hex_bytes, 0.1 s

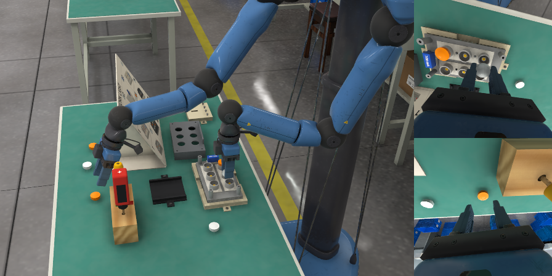R -335 1008 1272, -36 92 -14, 37 1 -93, 46. L 76 995 1295, 0 100 0, 21 0 -98, 31. Base. Camera 1089, 1 56 83, 100 -1 0

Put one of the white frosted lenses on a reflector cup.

7E28028757D87D47A3839800800800800800800B3D800800800
